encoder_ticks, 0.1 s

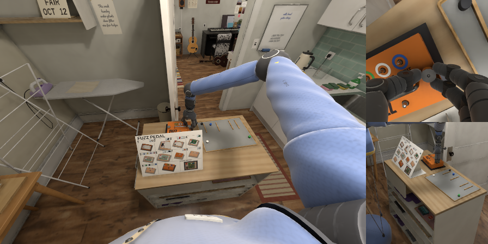R joints 92 25 -122 87 -59 4 -82, 819 -154 81, 0 0 -100, -59 -81 0, 16, tips 0 -20 175, 15 19 176, -15 17 176. Torso joints 873. Base. Camera 138 -15 869, 68 -9 -73, -13 -99 0
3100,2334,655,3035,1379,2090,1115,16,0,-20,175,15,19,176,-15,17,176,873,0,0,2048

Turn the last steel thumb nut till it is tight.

3084,2343,682,3030,1360,2077,1256,0,0,-1,166,15,3,171,-15,2,171,874,0,0,2048
